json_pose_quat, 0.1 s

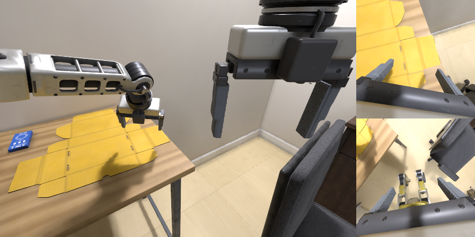R 323 -111 283, 0 0 -100, 0 -100 0, 110. L 610 126 100, 42 13 -90, 5 -99 -12, 110. Base. Head 0 31. Camera 130 1 409, 86 1 -51, 1 -100 0
{"right": {"position": [0.323, -0.111, 0.283], "rotation": [0.000, -1.000, 0.000, 0.000], "gripper": 0.110}, "left": {"position": [0.610, 0.126, 0.100], "rotation": [0.063, -0.974, -0.010, -0.217], "gripper": 0.110}, "base": [0.000, 0.000, 0.000], "head": [0.008, 0.534]}

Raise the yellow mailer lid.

{"left": {"position": [0.614, 0.136, 0.105], "rotation": [0.095, -0.969, 0.007, -0.227]}}
